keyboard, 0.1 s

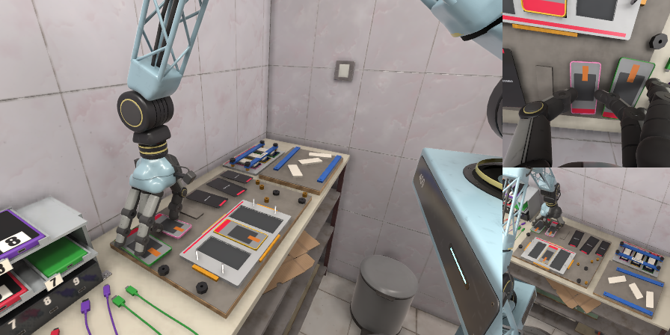R -214 399 529, 0 100 0, -45 0 -89, 29, tips 0 -28 176, 30 108 169, 0 25 178, -30 109 170. Camera 447, 0 43 90, 100 -1 0

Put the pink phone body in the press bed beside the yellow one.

> d1 r10 s1 x15 index 0 -3 2
